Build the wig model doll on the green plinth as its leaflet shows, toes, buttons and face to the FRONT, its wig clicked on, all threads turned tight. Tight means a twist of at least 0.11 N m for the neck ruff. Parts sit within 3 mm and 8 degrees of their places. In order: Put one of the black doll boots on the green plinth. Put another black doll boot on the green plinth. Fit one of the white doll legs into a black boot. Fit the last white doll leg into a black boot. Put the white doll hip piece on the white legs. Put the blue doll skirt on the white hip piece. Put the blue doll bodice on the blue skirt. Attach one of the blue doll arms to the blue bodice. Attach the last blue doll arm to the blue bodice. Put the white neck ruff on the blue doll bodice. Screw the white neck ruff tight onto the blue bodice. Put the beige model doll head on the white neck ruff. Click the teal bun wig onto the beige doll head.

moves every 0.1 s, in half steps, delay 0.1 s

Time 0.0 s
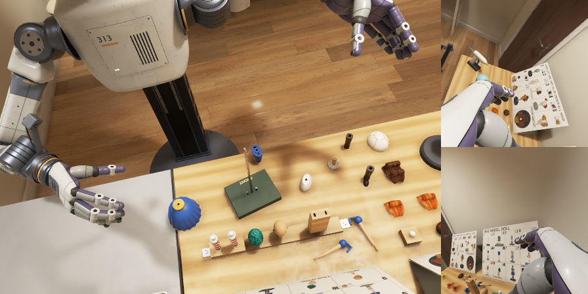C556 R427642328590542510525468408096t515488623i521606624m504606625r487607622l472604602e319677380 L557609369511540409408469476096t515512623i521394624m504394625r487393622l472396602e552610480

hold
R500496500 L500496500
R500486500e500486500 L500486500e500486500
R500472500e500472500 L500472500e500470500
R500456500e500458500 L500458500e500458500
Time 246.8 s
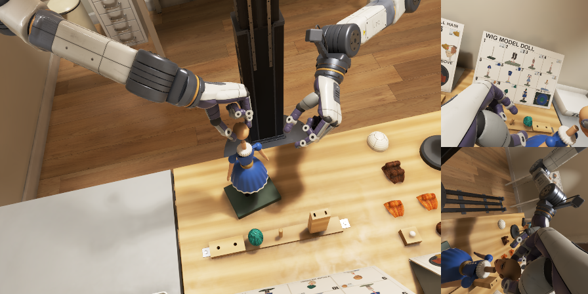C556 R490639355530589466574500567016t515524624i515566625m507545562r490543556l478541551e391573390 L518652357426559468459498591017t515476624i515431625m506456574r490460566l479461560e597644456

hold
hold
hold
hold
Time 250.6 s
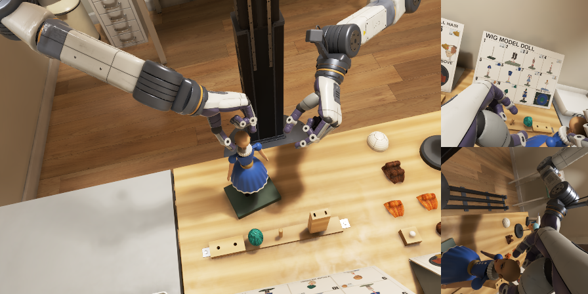C556 R489644356530588463574503567029t515516624i515577625m506544574r490540565l479539559e390575391 L518652357426559468459498591017t515476624i515431625m506456574r490460566l479461560e597644456

R485460516
R490466515
R492474511
hold
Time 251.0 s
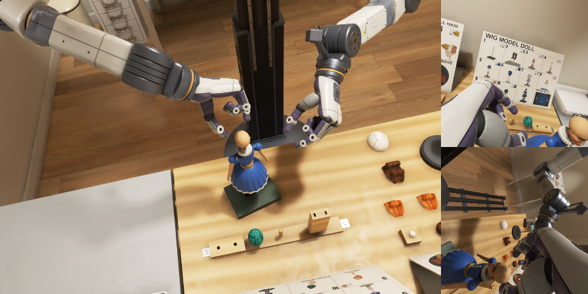C556 R487637359530588463574503567029t515516624i515577625m506544574r490540566l479539559e387572395 L518652357426559468459498591017t515476624i515431625m506456574r490460566l479461560e597644456

hold
R500500500
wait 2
L502500500
L504500501 B500498500
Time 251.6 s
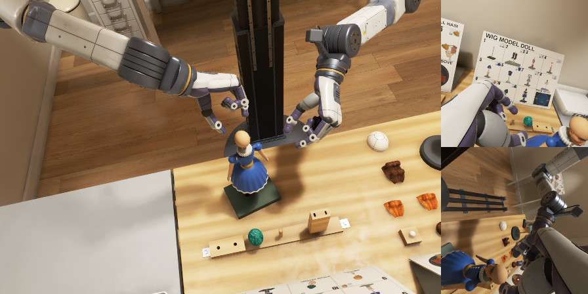C556 R487636359530588463574503567029t515516624i515577625m506544574r490540566l479539559e387572395 L518652357426559468459498591017t515476624i515431625m506456574r490460566l479461560e597644456

L508500501 B500496500
L512500502 B500494500
L514500502 B500492500
L518500503 B500491500
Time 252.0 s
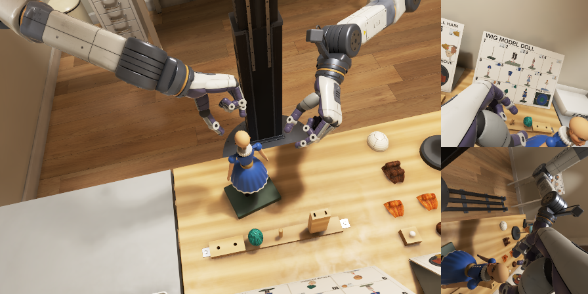C556 R484636359530588463574503567029t515516624i515577625m506544574r490540566l479539559e385572395 L518652357426559468459498591017t515476624i515431625m506456574r490460566l479461560e597643456

L522500503 B500489500
L528500504 B500488500
L530502505 B500486500
L530500505 B500485500
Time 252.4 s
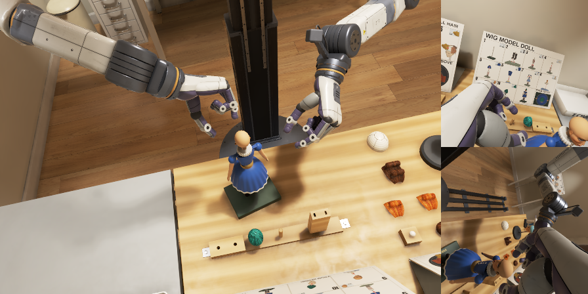C556 R480636358530588463574503567029t515516624i515577625m506544574r490540566l479539559e380572394 L518652357426559468459498591017t515476624i515431625m506456574r490460566l479461560e596641457

L530500505 B500484500
L534500505 B500483500
L536500506 B500483500
L536500506 B500483500
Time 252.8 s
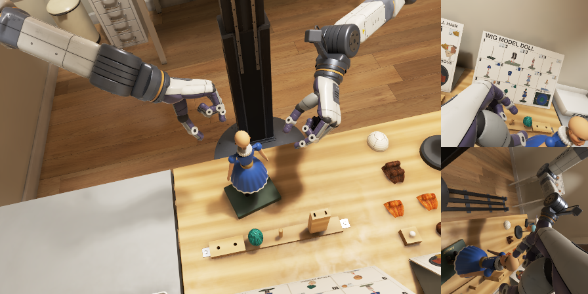C556 R473636357530588463574503567029t515516624i515577625m506544574r490540566l479539559e373572393 L517652357426559468459498591017t515476624i515431625m506456574r490460566l479461560e595639458

L538500504e537478508 B500483500
L536500506e537478508 B500483500
L534500505 B499484499
L532500505 B499484499
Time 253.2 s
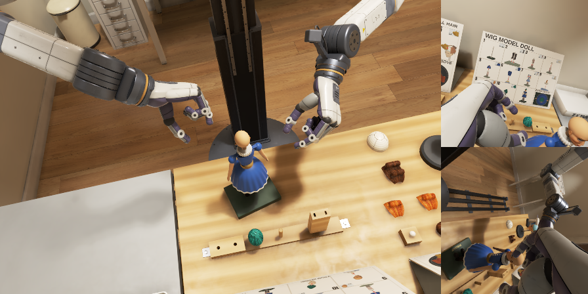C556 R466636356530588463574503567029t515516624i515577625m506544574r490540566l479539559e366572392 L517652357426559468459498591017t515476624i515431625m506456574r490460566l479461560e595635459

L532500505 B500485500
L530500505 B501486500
L528502502 B500487500
L524500502 B499489500
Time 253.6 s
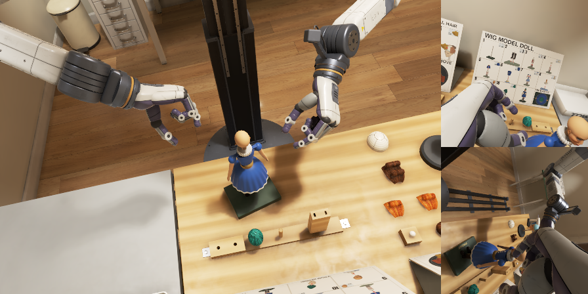C556 R460636355530588463574503567029t515516624i515577625m506544574r490540566l479539559e360572391 L517652356426559468460498591017t515476624i515431625m506456574r490460566l479461560e594631460

L520500503 B500491500
L515498504 B500492500
L514500500 B500494500
L510500500 B500496500
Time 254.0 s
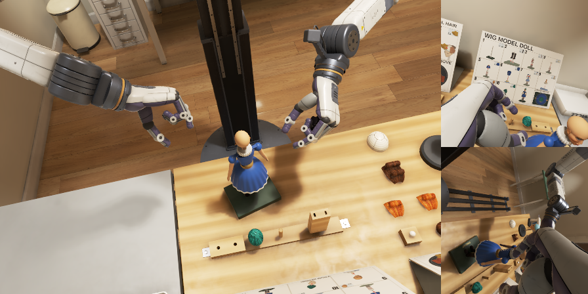C556 R457636355530588463574503567029t515516624i515577625m506544574r490540566l479539559e357572391 L517652357426559468459498591017t515476624i515431625m506456574r490460566l479461560e593629461

hold
hold
R502500500502502500500t500501500i500499500 L500502498500502500500t500502500i500498500
R503502494511510498500 L493514483499510494500t500513500i500487500
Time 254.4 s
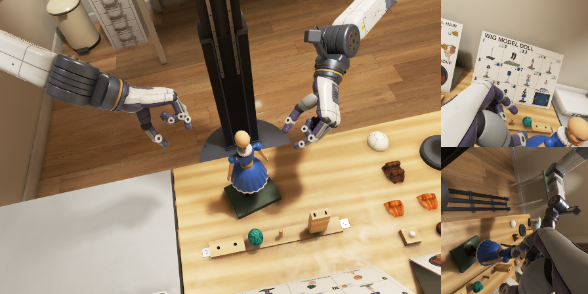C556 R456636355530588463574503567029t515516624i515577625m506544574r490540566l479539559e357572391 L517652356426559468460498592018t515476624i515430625m506456574r490460566l479461560e593629461

R504504488519520493500 L484530463500520490500
R504506485526526490500 L474544445499528484500
R505506483528530490500 L471550439499532482500
R504504485530530491500 L470552436497534479500
